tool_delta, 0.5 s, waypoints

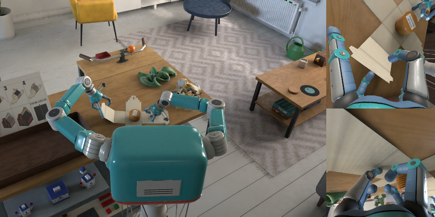R 7 1331 1528, -39 88 28, -91 -41 -2, 9, tips 0 -3 125, 20 0 91, 0 19 91, -20 0 91. L -276 1264 1508, 51 86 4, 86 -51 6, 46, tips 0 29 111, 95 0 110, 0 -30 112, -94 0 111. Base. Camera 1348, 4 64 77, 100 -6 0

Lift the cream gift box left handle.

R482458451496500500499t500501499i500500500m500500500r500500500 L500522528515500500499t500500500i502500499m500500500r497500497 B500500500
